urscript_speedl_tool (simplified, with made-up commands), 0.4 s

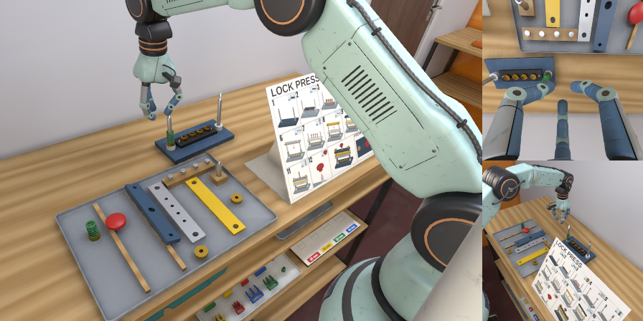R -170 438 700, -2 100 -1, -98 -2 -18, 30, tips 0 -23 146, 20 11 147, -20 11 147. Base. Camera 612, 6 64 77, 100 -9 0

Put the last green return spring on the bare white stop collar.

speedl(in_tool([0.191, 0.111, 0.073, 0.02, -0.01, 0.11]), a=5)
rq_move(201)
set_thumb([0.000, 0.000, 0.000])
set_index([0.000, 0.000, 0.000])
set_middle([0.000, 0.000, 0.000])
set_base([0.000, 0.000, 0.000])
